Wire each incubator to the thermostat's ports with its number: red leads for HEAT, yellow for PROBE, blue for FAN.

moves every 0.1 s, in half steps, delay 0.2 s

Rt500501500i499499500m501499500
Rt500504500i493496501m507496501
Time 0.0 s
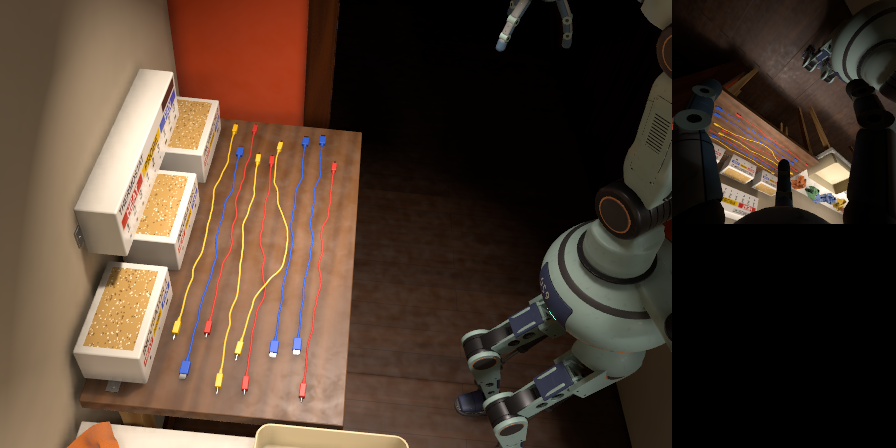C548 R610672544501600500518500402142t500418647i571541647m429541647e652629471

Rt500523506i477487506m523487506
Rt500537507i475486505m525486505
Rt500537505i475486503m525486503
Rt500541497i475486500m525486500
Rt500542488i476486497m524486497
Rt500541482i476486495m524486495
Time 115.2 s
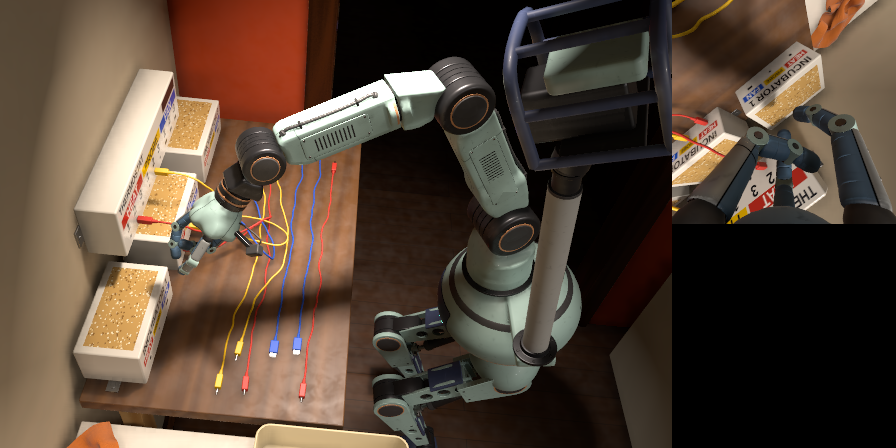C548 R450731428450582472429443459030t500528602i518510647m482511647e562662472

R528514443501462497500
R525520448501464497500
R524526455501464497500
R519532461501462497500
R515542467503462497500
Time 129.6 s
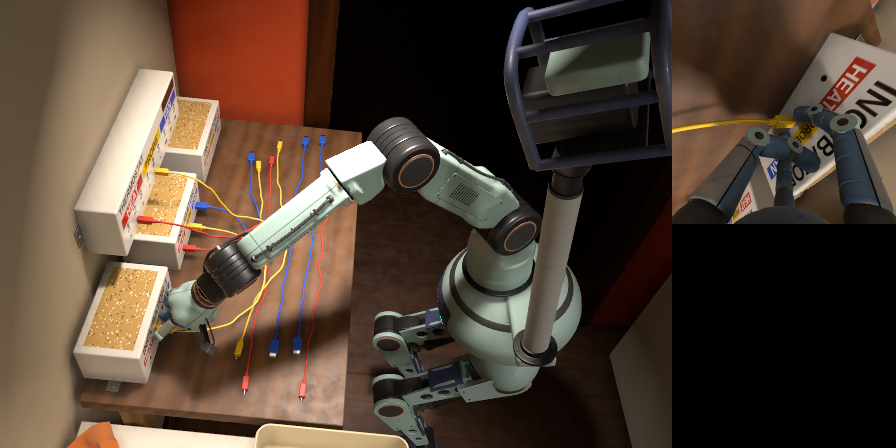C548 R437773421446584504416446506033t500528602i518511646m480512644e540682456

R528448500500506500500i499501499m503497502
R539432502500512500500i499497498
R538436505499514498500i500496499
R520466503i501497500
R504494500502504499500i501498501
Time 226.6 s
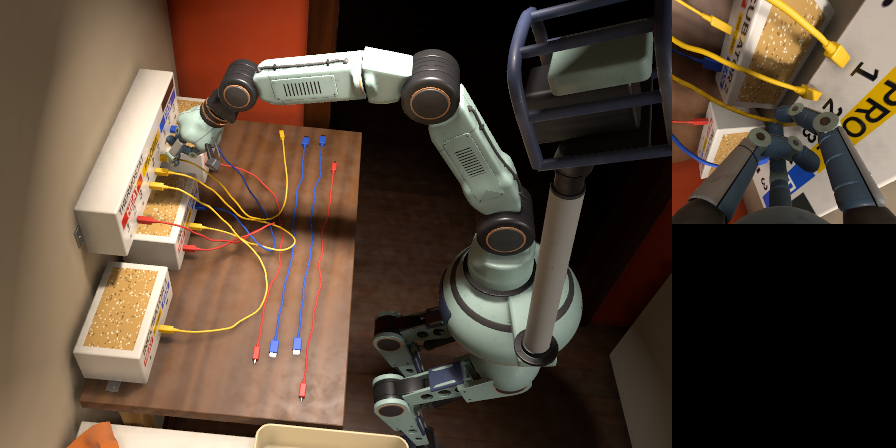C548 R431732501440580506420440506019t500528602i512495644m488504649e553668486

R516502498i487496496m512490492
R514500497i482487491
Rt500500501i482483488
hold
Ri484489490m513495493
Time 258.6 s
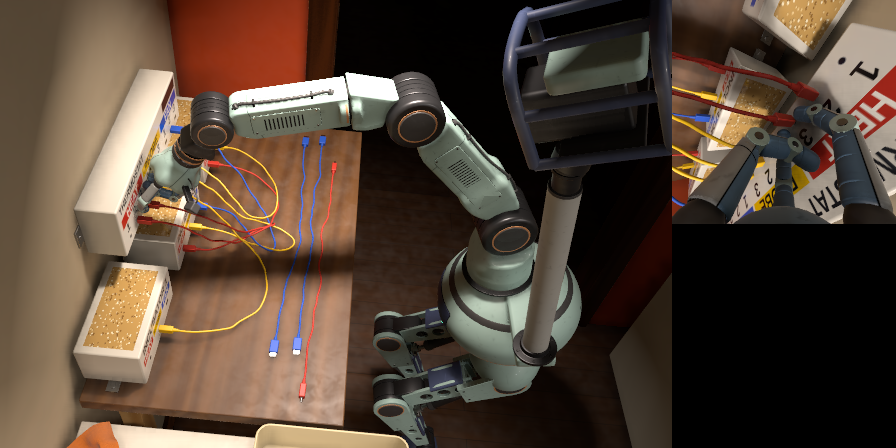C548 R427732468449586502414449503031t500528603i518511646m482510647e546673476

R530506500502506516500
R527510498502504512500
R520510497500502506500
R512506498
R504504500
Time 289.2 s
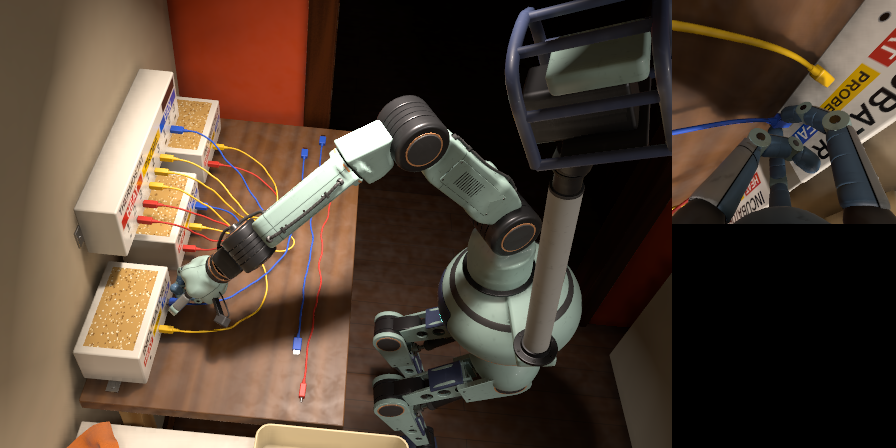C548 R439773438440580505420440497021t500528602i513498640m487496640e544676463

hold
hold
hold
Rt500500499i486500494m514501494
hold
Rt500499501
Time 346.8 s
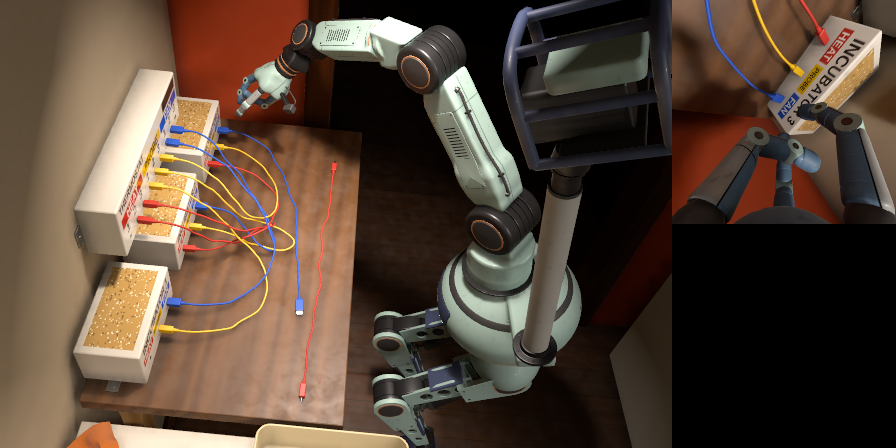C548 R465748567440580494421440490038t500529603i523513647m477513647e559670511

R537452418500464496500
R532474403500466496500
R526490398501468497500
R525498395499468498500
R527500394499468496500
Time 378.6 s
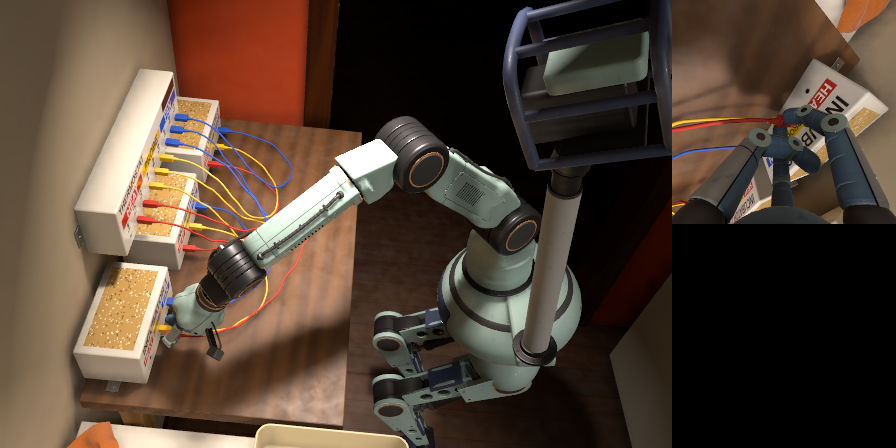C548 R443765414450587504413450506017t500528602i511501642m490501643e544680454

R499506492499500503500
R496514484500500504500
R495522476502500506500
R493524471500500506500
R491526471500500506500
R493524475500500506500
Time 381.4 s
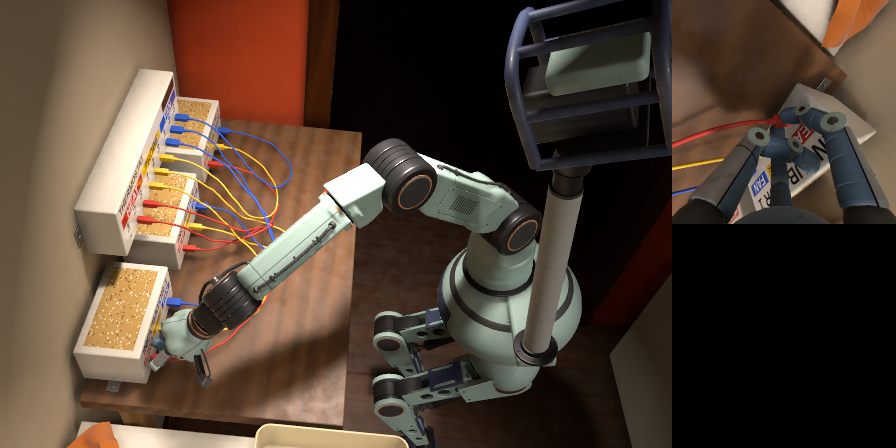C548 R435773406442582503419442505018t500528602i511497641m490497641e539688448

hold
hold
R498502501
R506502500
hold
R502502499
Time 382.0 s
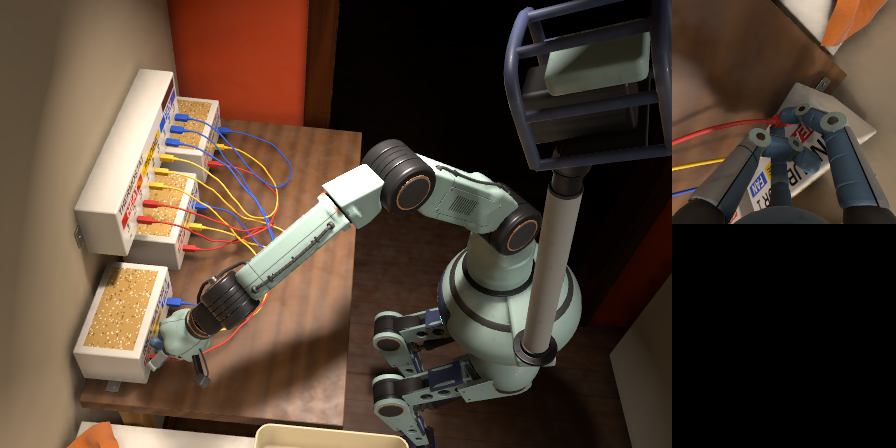C548 R436773406442581503419442505017t500528602i512499641m490498641e539688448

hold
hold
Rt500500501i495502497m504503498
Ri510506499m490506499
Ri510506498
Rt500500499i510505498m490506498
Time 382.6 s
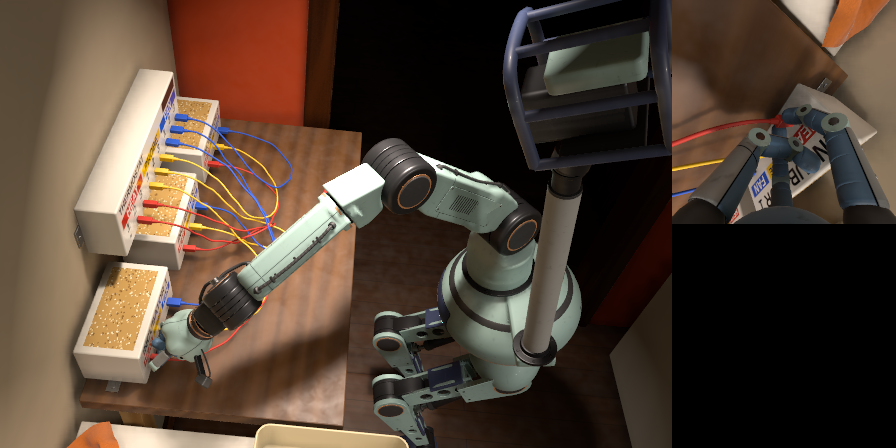C548 R436773406442582503419442505018t500528602i512500641m489500642e539687448

Ri508506502m491507502
Ri501505505m498505505
Rt500500501i496503505m503503505
Ri495501504m504502504
Ri496501503
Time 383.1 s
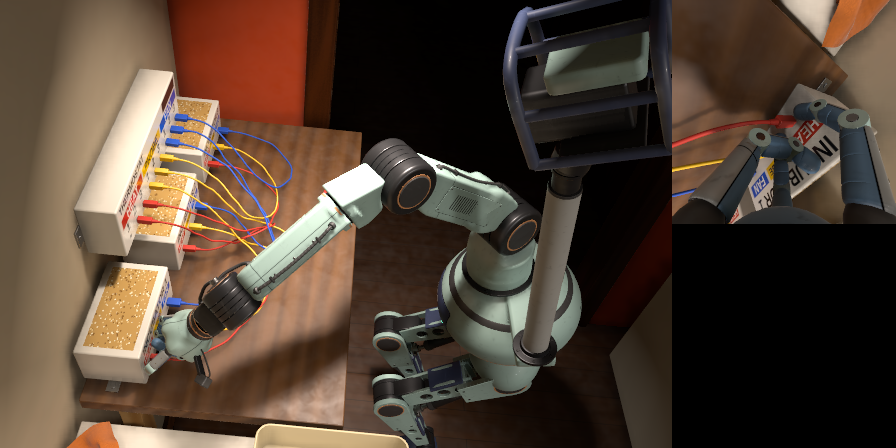C548 R436773406442582503419442505036t500528601i523509643m477509644e539688448

Rm503501501
Rm503502502
Rm504502502
R500498500i498502500m503503501
R506486500
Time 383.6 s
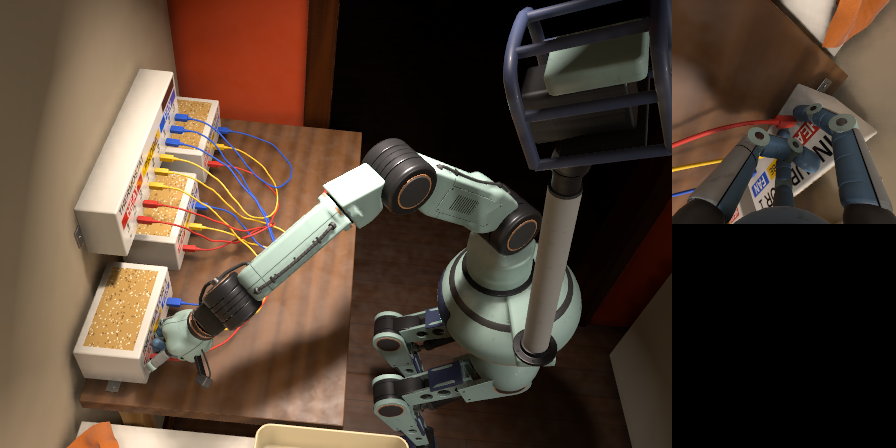C548 R436773406442582503419442505030t500528602i519510647m482510647e539687448

R517468500m500504499
R530448501502506499500i501500500m497502499
R541432502501514497500i501499500m497499499
R537438503499516498500m498498500
R518468504
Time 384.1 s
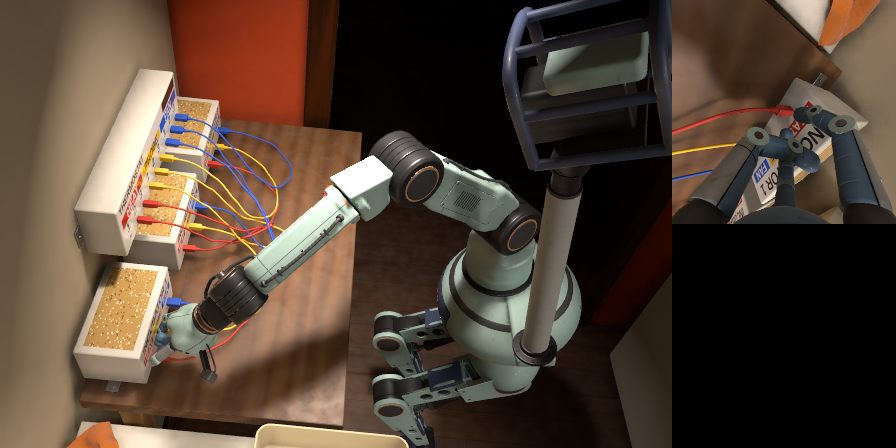C548 R441765406442582505419442507030t500528603i517511647m483513647e545681449

R503492501
hold
hold
R493514498500494500500
R486526497500492500500
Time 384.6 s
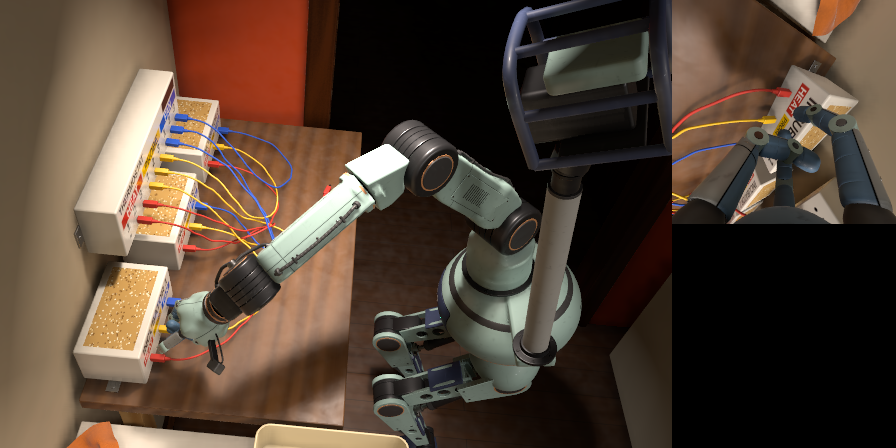C548 R444758407443582508419443512031t500528602i518511647m482511647e547679450

R496510500500498500500
R511480502500508500500
R533444507500518500500
R547420510499528498500
R555416520499534498500
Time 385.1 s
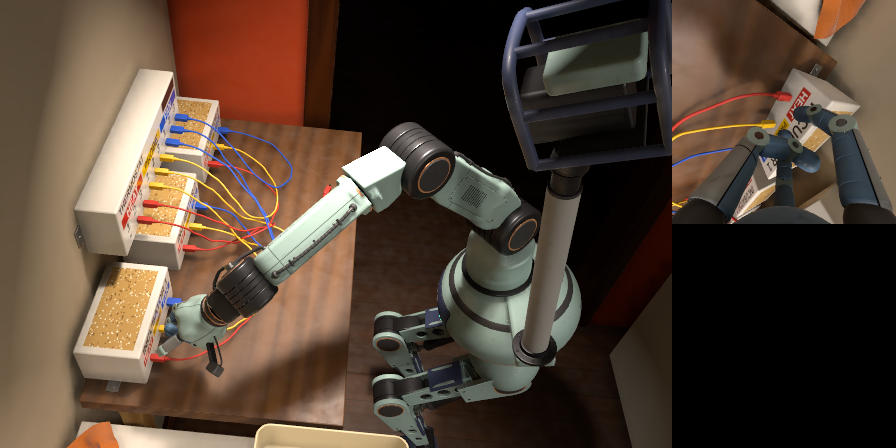C548 R445758407443582509419443513031t500528603i518511647m482511647e548677450

R556424535499538498500
R555440556499538496500
R553460572499538496500
R549478586501538497500
R545492592501536497500
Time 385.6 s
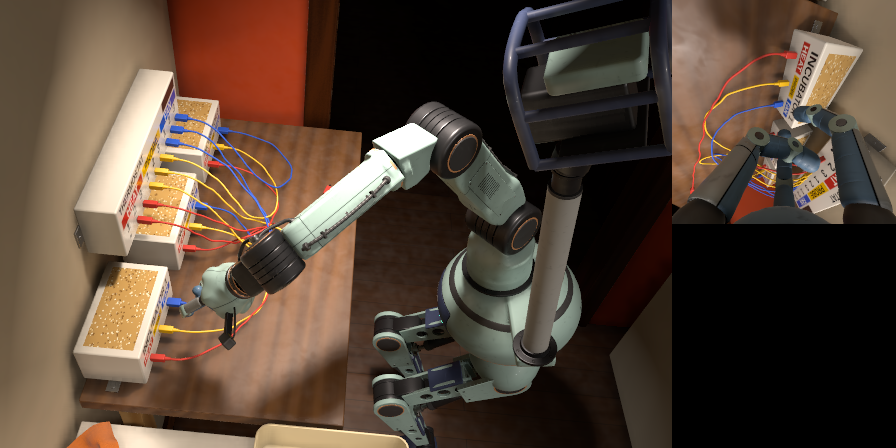C548 R459738417450583525427444539031t500528603i518511647m482511647e558668456

R545498596499534498500
R545500596499534498500
R545500598500534496500
R545500596500534496500
R542500595499534498500
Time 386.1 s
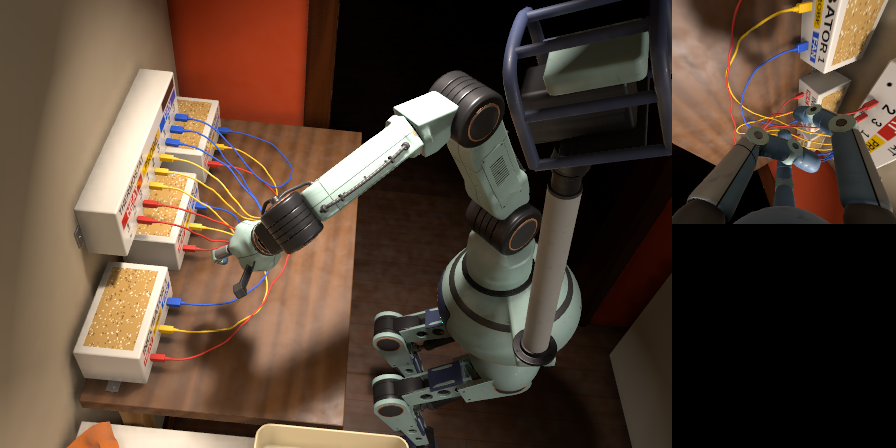C548 R472736443461584539442445561031t500528603i518511647m482511647e566661467

R542500595499534498500
R544500595499532498500
R545500596499532498500
R543500597499534498500
R542502595499534498500
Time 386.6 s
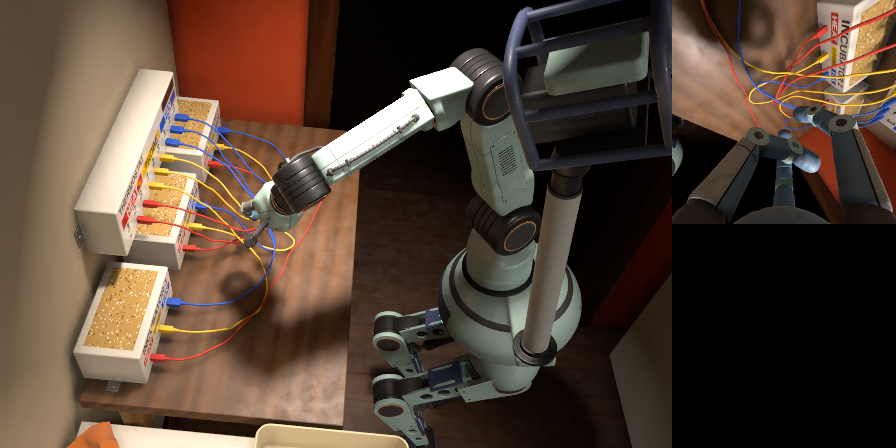C548 R484736470476585547463447576031t500528602i518511647m482511647e575656476

R542506595500534500500
R544514595500534500500
R544526590499536498500
R543536586499536498500
R541550581500534500500
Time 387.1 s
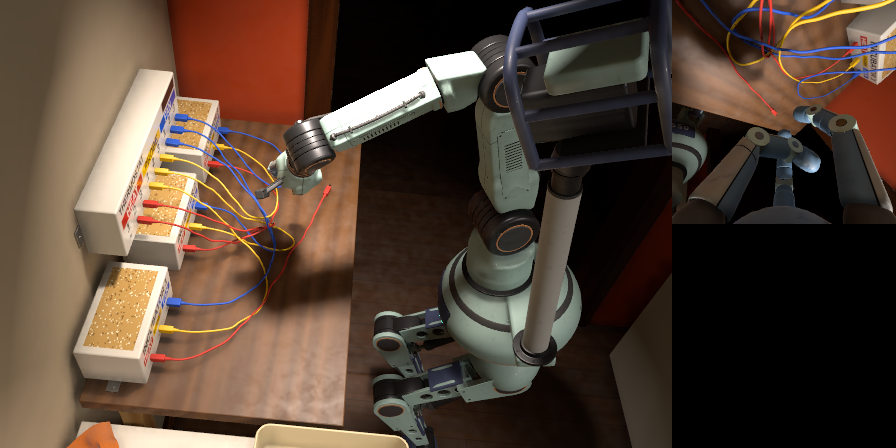C548 R496739496492586551489448585031t500528603i518511647m482511647e581655480

R540560577500534500500
R539568569500534500500
R536576563500534500500
R533576560498530501500
R529574553498526501500
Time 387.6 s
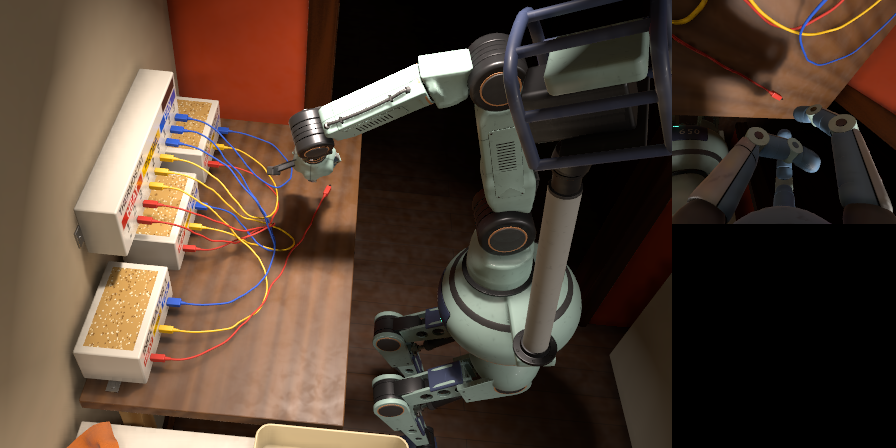C548 R508755517510586550517449585031t500528603i518511647m482511647e575656482

R518560532500516500500
R506544511
R502522499
hold
hold
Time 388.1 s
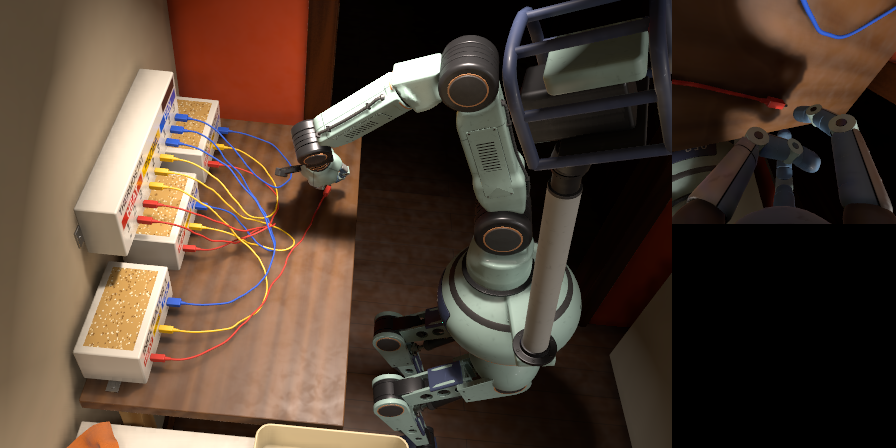C548 R514771526518587547530450581031t500528603i518511647m482511647e567660485

hold
hold
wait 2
R497514497500502500500
R495526493
R495530493500502500500
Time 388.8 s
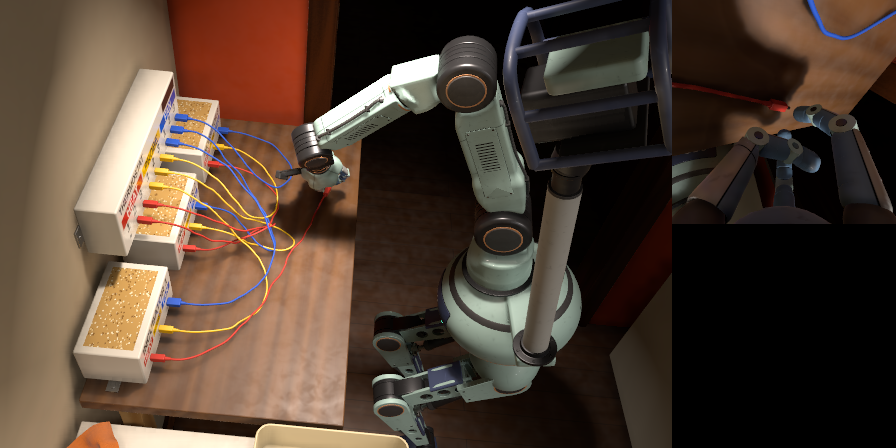C548 R513771526517587547530450581031t500528602i518511647m482511647e566660485

R498530494
R499524498
R500516500
R500508500
hold
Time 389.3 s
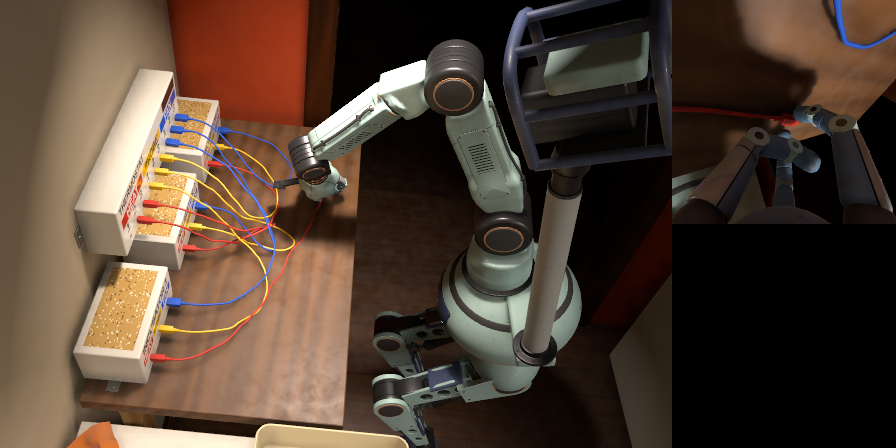C548 R513778525518587547531450581031t500528603i518511647m482511647e562662485

hold
Ri492495500m508495500
Ri480488488m520488488
Ri480488488m520488488
Ri480489486m520488486
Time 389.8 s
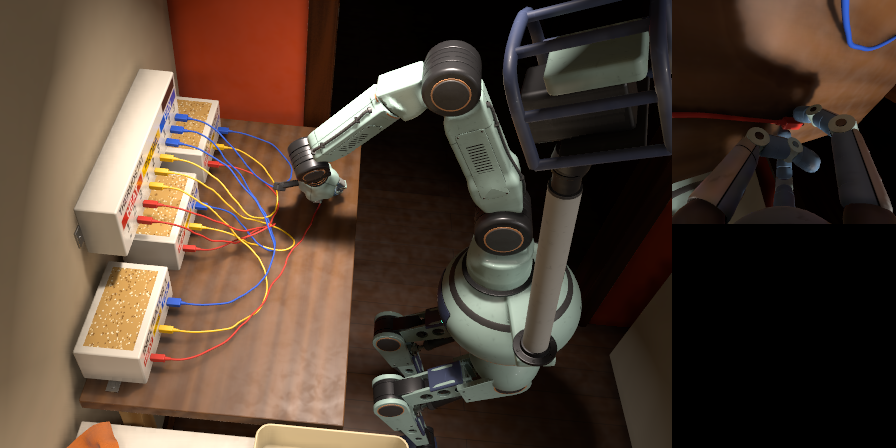C548 R513779525518587547531450581026t500528603i515509647m485509647e562662485

Ri478493485m521492485
Ri477497485m523495485
Rm522497486
Ri478499487
hold
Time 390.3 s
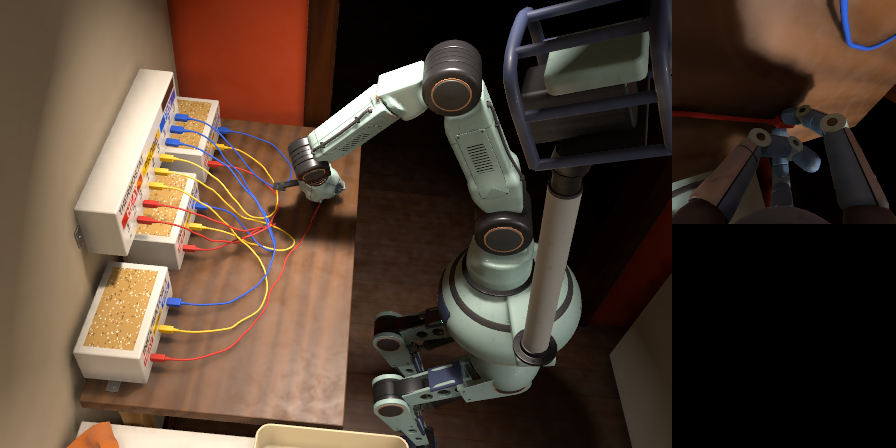C548 R513779525518587547531450581017t500528603i511500642m489500642e562662485

hold
R500486500
R500470500
R500456500
R499446498500498500500
R499426496500486500500
R498412494499472498500
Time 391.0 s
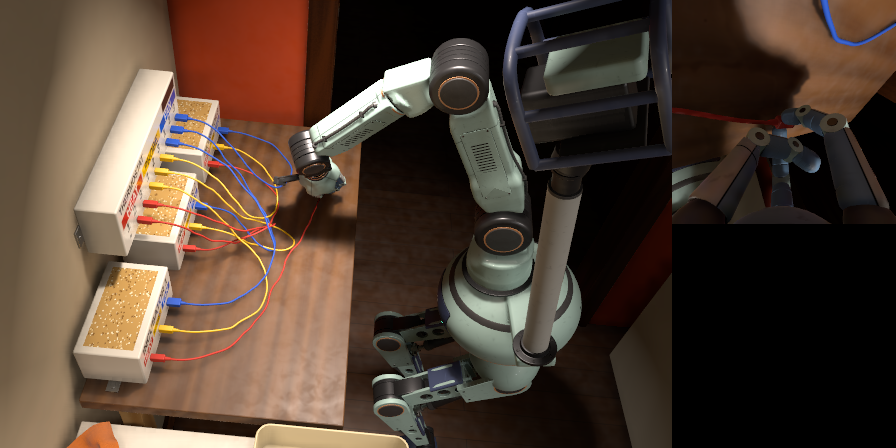C548 R513772525518587547531450581017t500528603i511499642m489500642e567660484

R497406493499464498500
R494408489500462500500
R487414482500462500500
R479426474500462500500
R470442464500462500500
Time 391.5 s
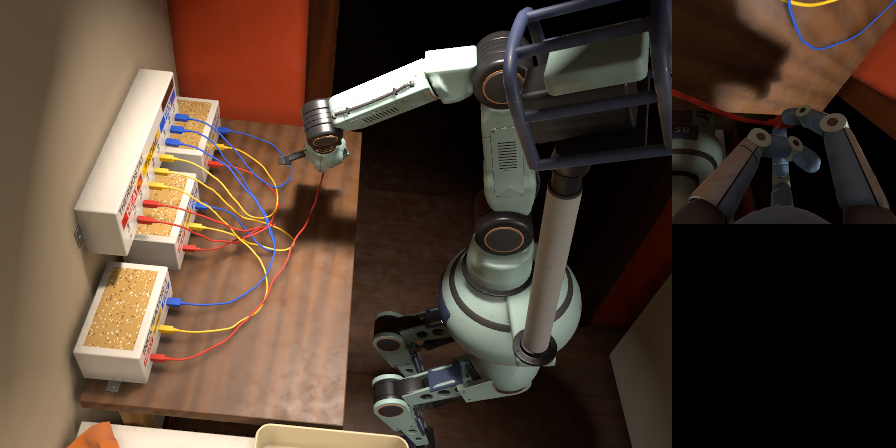C548 R511748523504587550507450587017t500528602i511499642m489500642e587653481

R460454455500462500500
R449468444500464500500
R443480434500462500500
R440486431500462500500
R437486430500462500500
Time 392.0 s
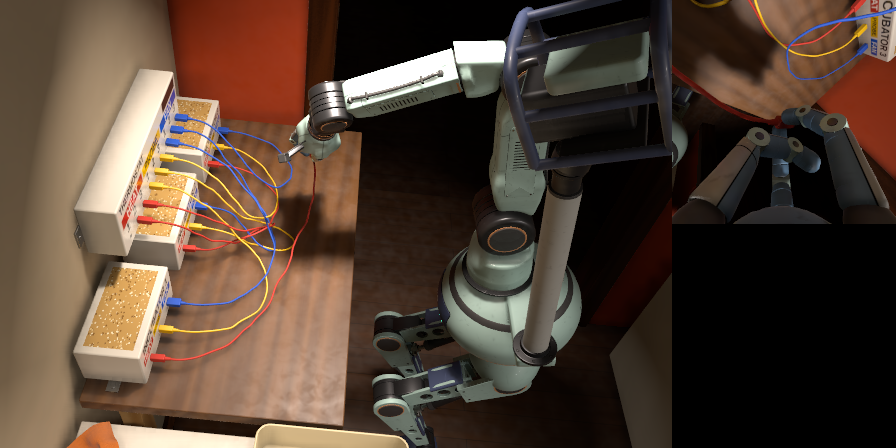C548 R500734510486587548476450583017t500528603i511499642m489500642e591652481

R437488428500462500500
R439488429498462501500
R437488430498462501500
R437486430499460503500
R438482431499460503500
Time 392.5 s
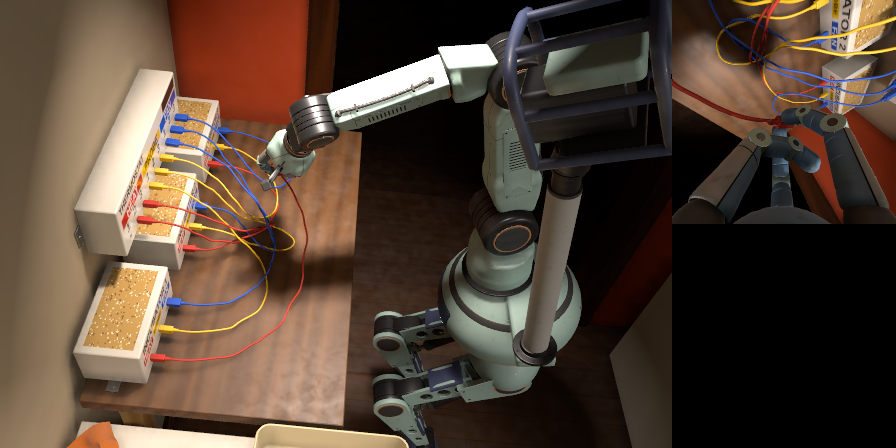C548 R483731490471587540448450569017t500528602i511499642m489500642e583654480

R441476433500462500500
R444468436500462500500
R443460438498460501500
R438460444498462501500
R432466449499462503500
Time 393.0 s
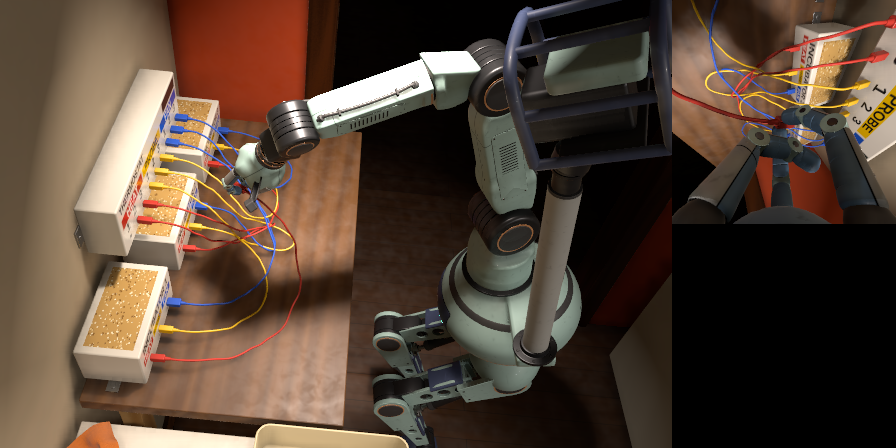C548 R466724471458587527426450546017t500528603i511499642m489500642e574657477

R423476454499462503500
R417484461500462500500
R413492468500464500500
R417498473499468503500
R437506485499480503500
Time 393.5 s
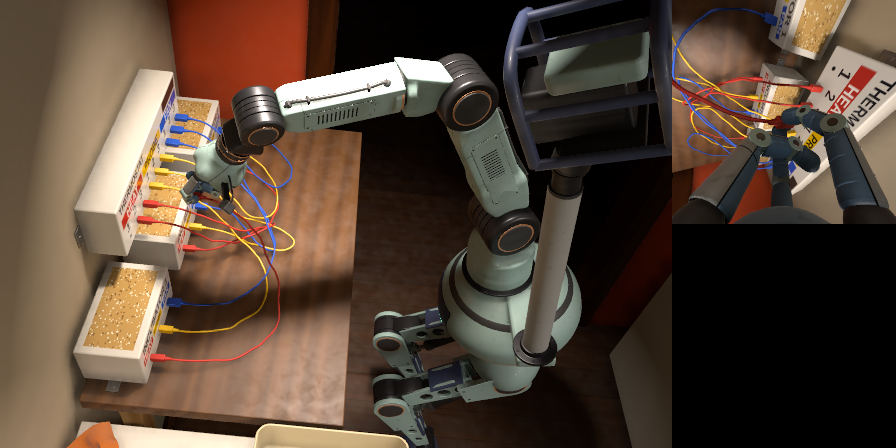C548 R445717457452587510414451517017t500528602i511499642m489500642e557665472

R458512496
R479508501
hold
R500500500
hold
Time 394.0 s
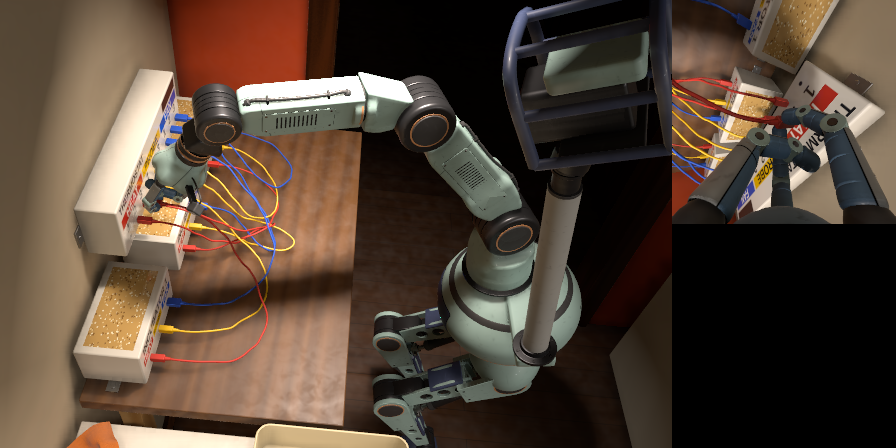C548 R432718454451587504413451507017t500528603i511499642m489500642e548672471

hold
hold
hold
R499508496501500502500
R496518489500500504500
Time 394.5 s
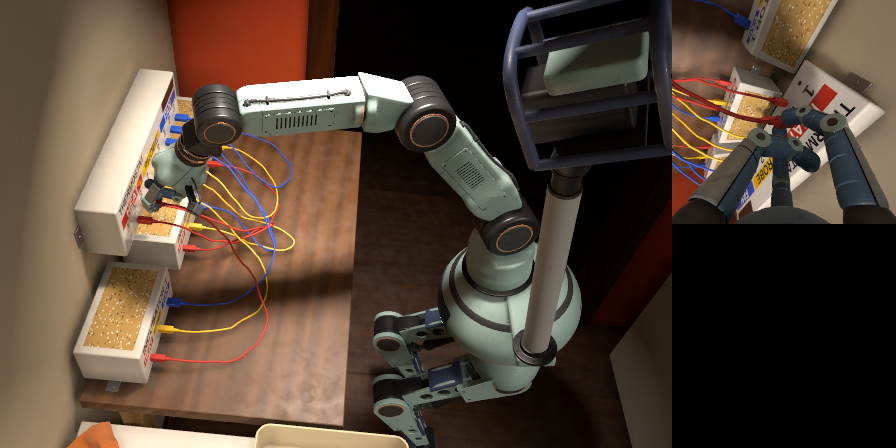C548 R432718454450587504414450507017t500528602i511499642m489500642e548672471

R494528483500500506500
R492534479500500506500
R490536478500500506500
R490536478500500506500
R490536480500500506500
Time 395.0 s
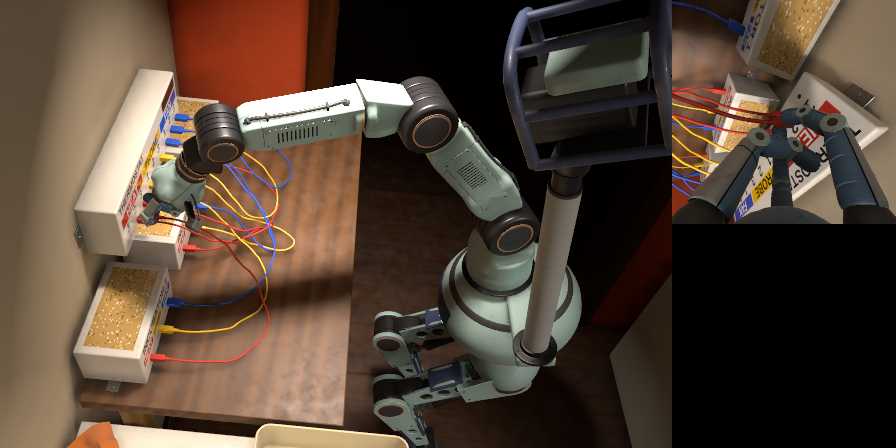C548 R430726450446584504416446507017t500528603i511499642m489500642e548672469

R491532482500502506500
R492522490
R492512496501500502500
R492504501
R494500500
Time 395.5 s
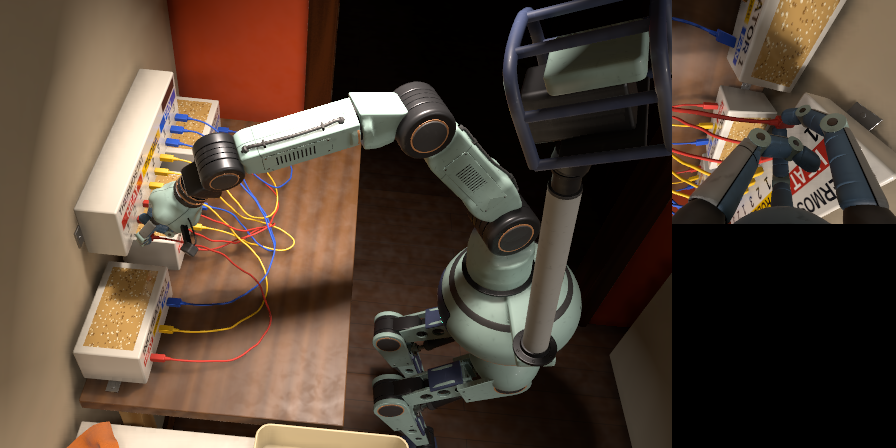C548 R428733446443582505419442507017t500528602i511499642m489500642e547673468

R494500500
R494500500
R493500503
R490500502
hold
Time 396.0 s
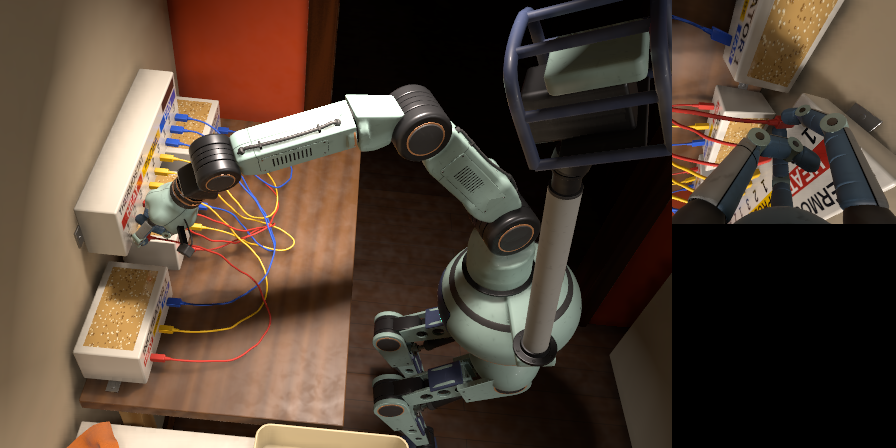C548 R426733446443582505419442507017t500528603i511499641m489500642e546674468

hold
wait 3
R494502500500502500500
R491502499500506500500
R487502500
R485500501
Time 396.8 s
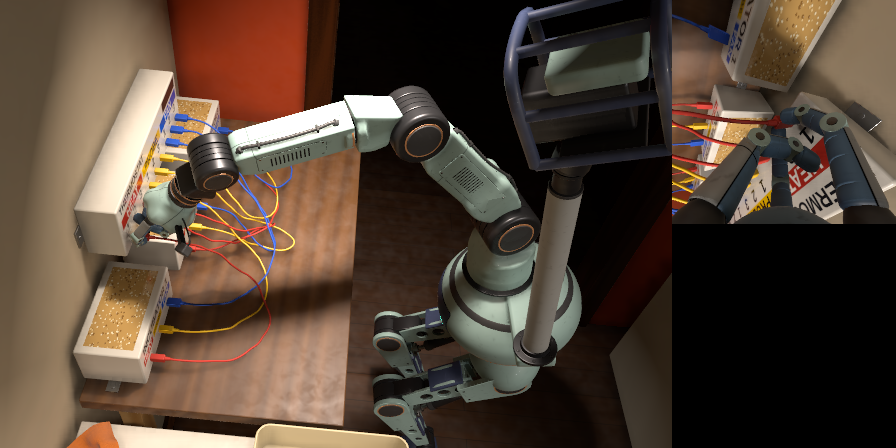C548 R426733446443582506419442508017t500528602i511497641m489499641e544675467

R484502502
R482502503
R484504502
hold
hold
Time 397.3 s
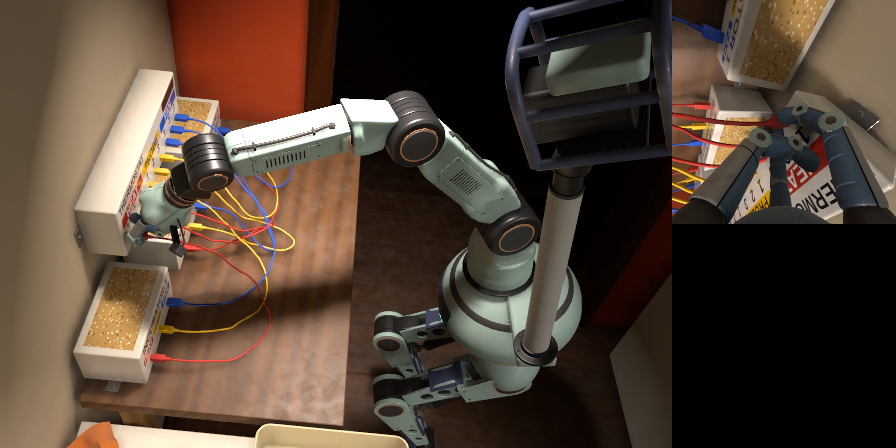C548 R424732446443582507419443509019t500528603i511494639m488495639e543677466

hold
hold
R490502502
R488502502
R486502503
R484502502
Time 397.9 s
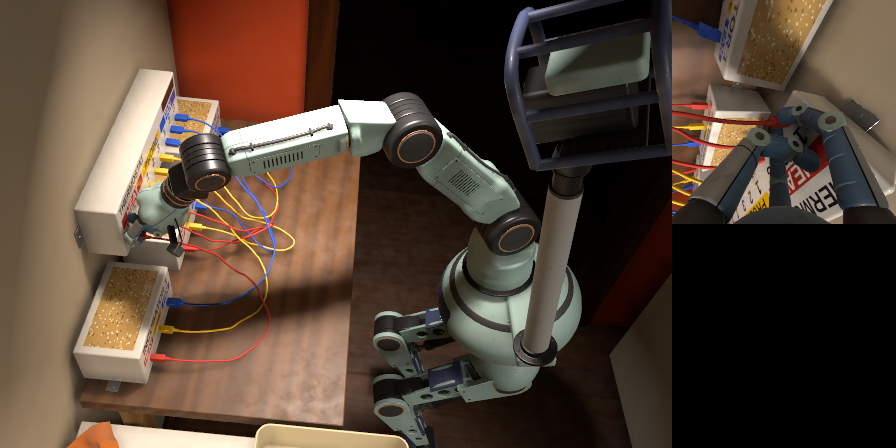C548 R423732446443582507419443509019t500528602i510494639m488495639e542678466

R484504502500500500500
hold
Rt500499497
Rt500497496
Rt500498496
Rt500501500
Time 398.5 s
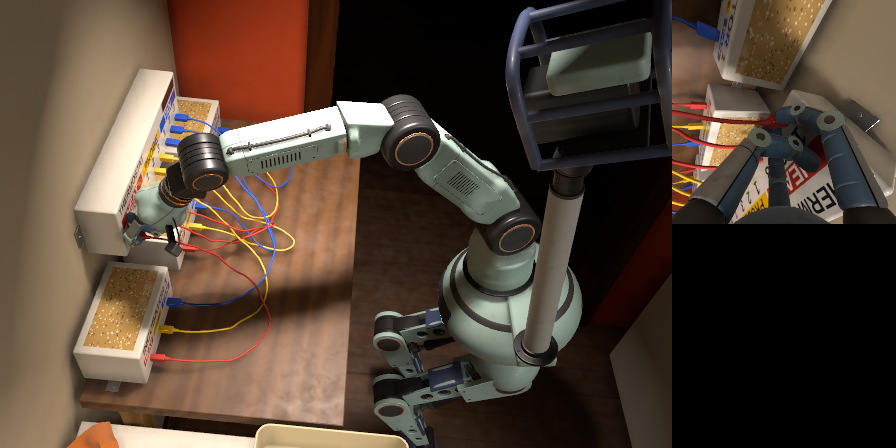C548 R422732446443582507418443509020t500528601i510492638m488493639e541679466

R490504502t500502503
R501504502t500502504
R509504501
R509504501
hold
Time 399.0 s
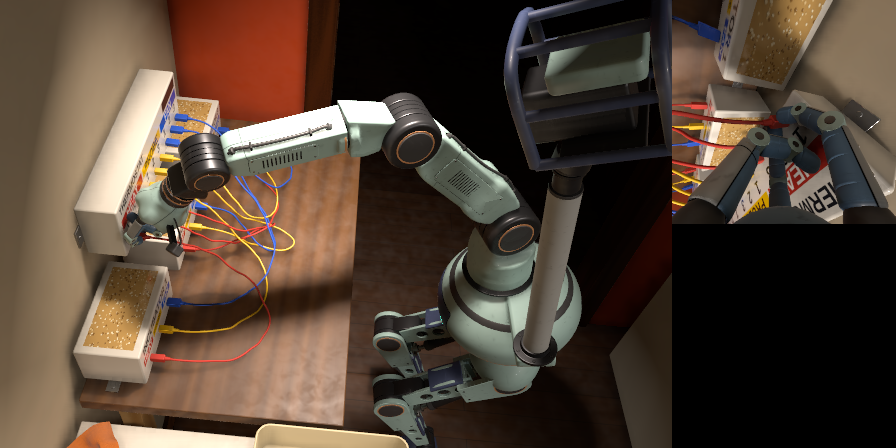C548 R423733446443582507419443509018t500528602i511495640m489496640e543677467

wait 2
Ri510506499m490506499
hold
Ri510506498m490506498
Ri512508502m488508502
Ri503507505m497506505
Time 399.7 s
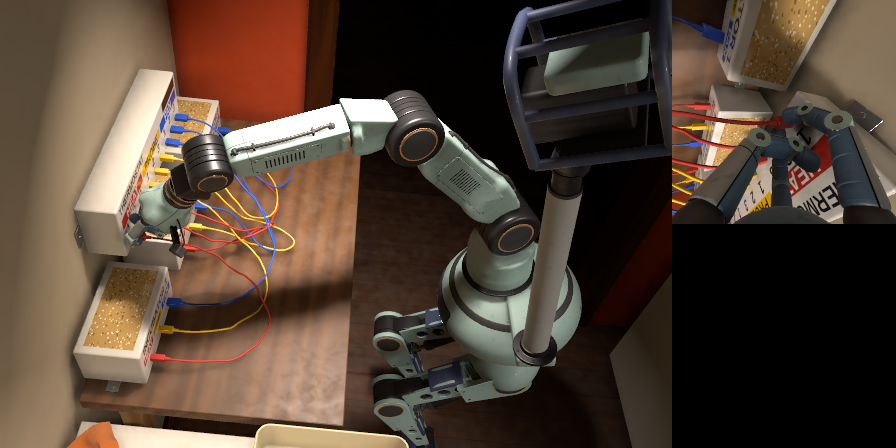C548 R424733447443582507419443509026t500529602i517501639m483503639e543676467

Ri497505505m503504505
Ri494503504m506501504
Ri488503503m504501503
Ri485505501m504501503
Ri486507501m504502503
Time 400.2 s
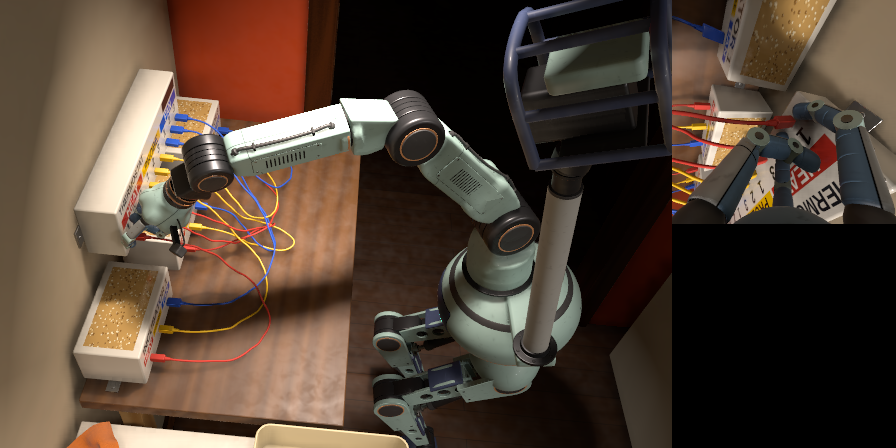C548 R424733446443582507419443509032t500529602i520507644m480509645e543676467

Ri494510502m504503503
Ri502511502m502504501
Ri510512501m500505499
R497500503i510509499m497506497
R501498502i510506498m491507498
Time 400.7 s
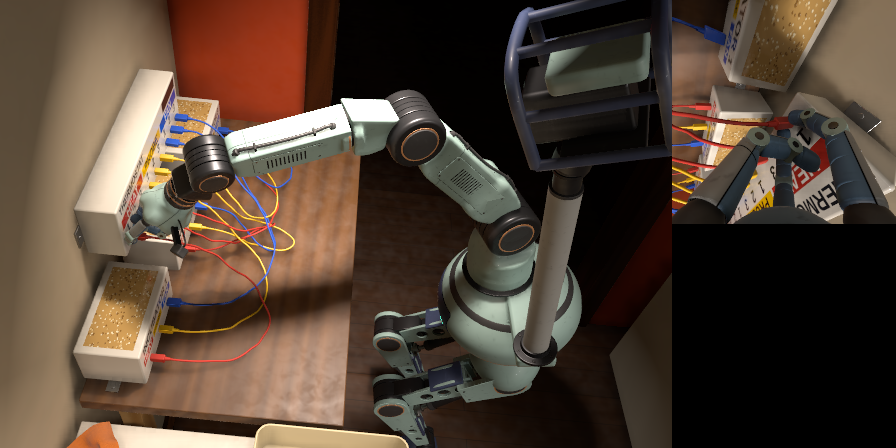C548 R425733446443582507419443509025t500528603i511509646m484509648e543676467

R504496499
R506498498i503498503m498497501
R506498500i500494504m502492502
Ri499495503m505493501
R502500499i498499500m503498500
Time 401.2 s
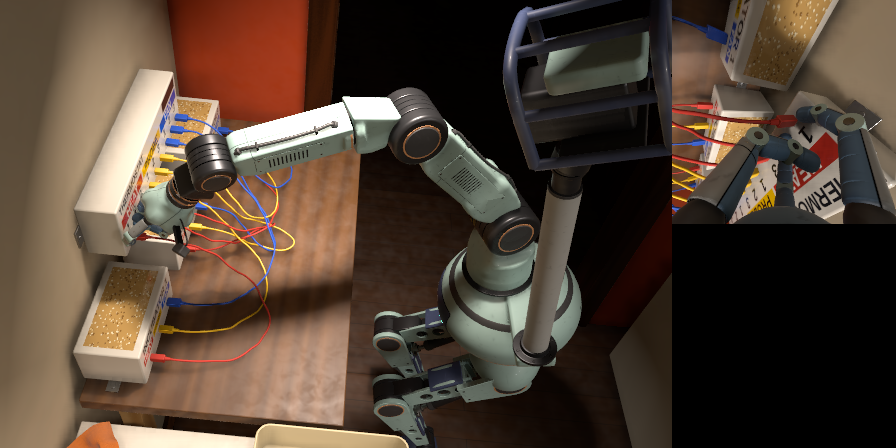C548 R426733446443582507419443509036t500529603i521512646m478513646e545675467

Ri498502499m502502500
hold
hold
Rm500501500
hold
hold
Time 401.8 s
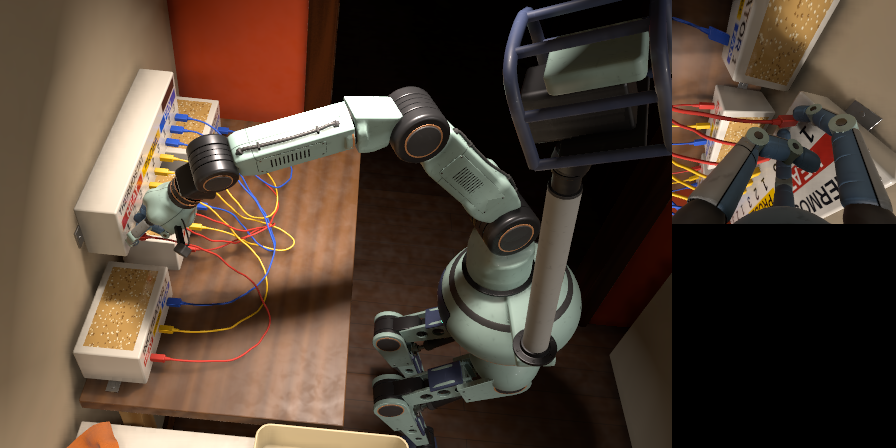C548 R426732446443582507419443509030t500529602i518510646m482510647e545675467

hold
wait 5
R508486499
R520470501
R534460511
R545460524
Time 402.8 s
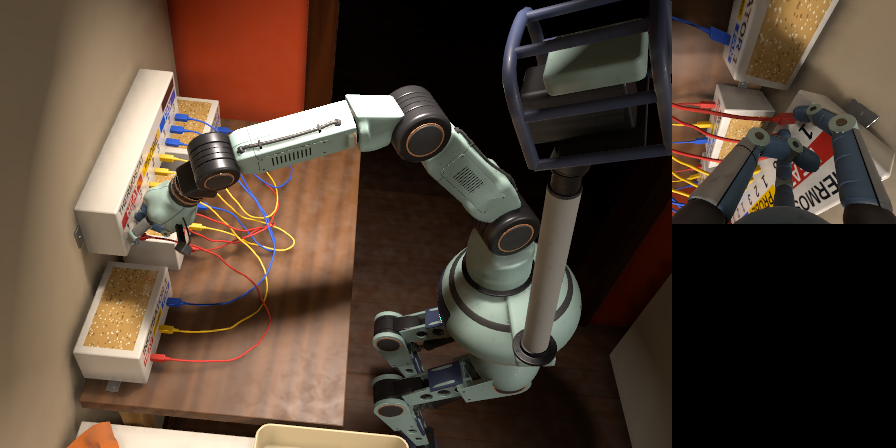C548 R428729446443582507419443509030t500529602i518510646m482510647e547673467

R556466541
R563476555
R566480563
R565480565
R564480563
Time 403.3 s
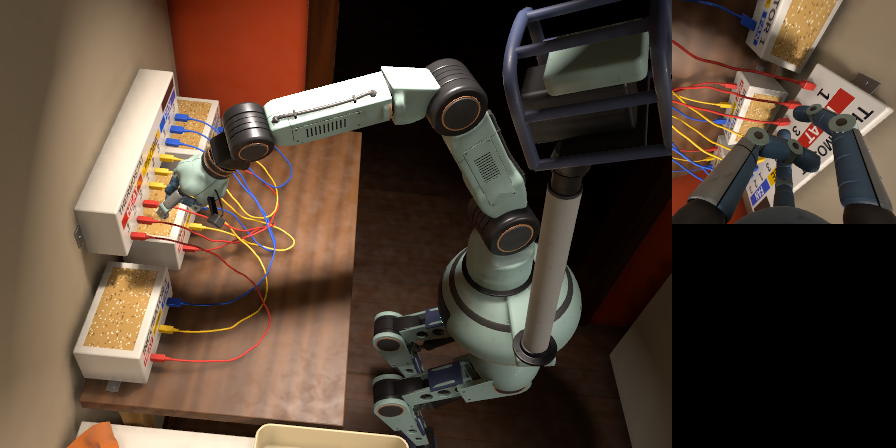C548 R443721458442582506419442509030t500528603i518510646m482510647e564661475

R566480563
R566480563
R566478563
R564480563
R564480562
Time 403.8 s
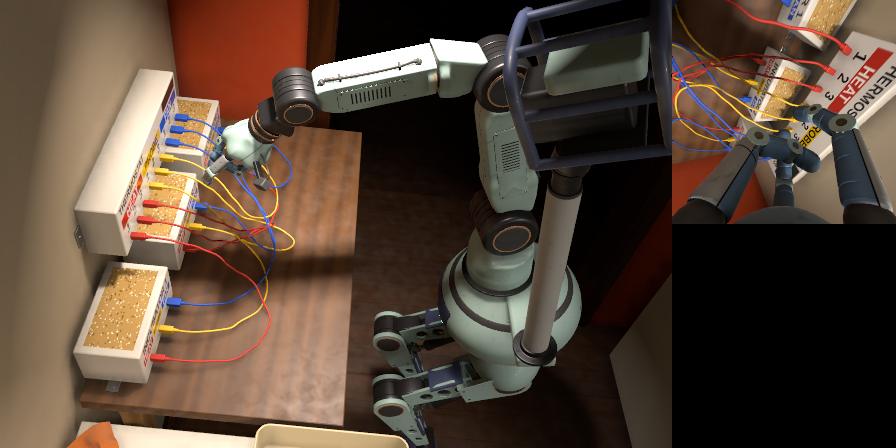C548 R461715476442582506419442509031t500529602i518510646m482510647e583654481

R553484551
R543486540
R523492521
R507498506
hold
